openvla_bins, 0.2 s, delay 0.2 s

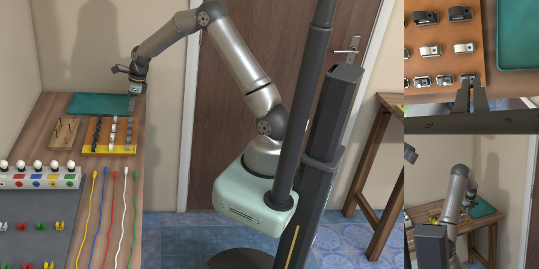R -285 -108 1609, -26 84 48, -10 -51 85, 5. Base. Camera 866, 8 -84 -53

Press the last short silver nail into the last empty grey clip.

128 133 130 131 127 127 0 128 128 128
